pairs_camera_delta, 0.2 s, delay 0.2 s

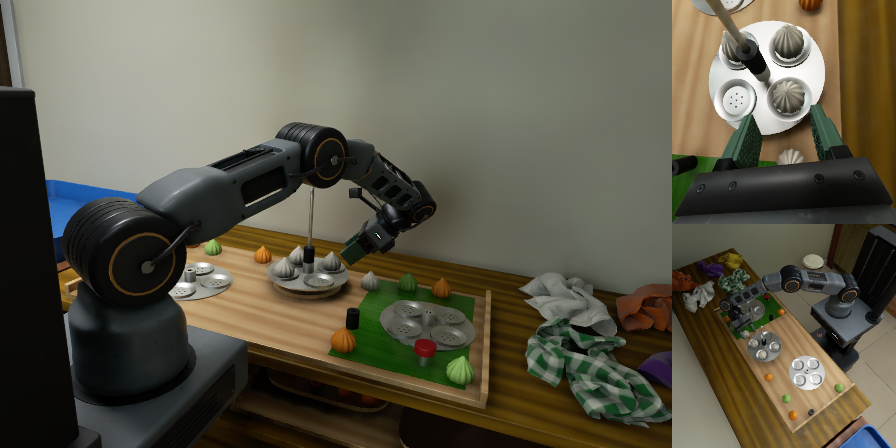R 35 63 1036, -74 59 31, 17 -28 94, 57. Base. Camera 466, 7 -95 -30

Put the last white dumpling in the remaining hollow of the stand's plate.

position x=+39 y=+17 z=-7 rotation rx=-0.6 ry=+12.0 rz=+3.5 | base forward=+0 left=+0 turn_left=+0.0
